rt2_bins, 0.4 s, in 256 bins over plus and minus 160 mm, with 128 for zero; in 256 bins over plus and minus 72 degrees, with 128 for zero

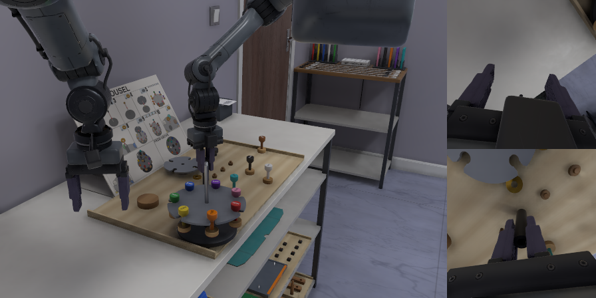R 389 -249 888, 0 0 -100, -64 -77 0, 19. L 427 208 1001, 0 0 -100, -92 -40 0, 82. Base. Camera -46 821 1420, 31 -87 -38, -94 -34 0

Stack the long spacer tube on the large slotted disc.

0 128 128 173 128 128 128 255 128 128 128 128 128 128 33 128 128 128
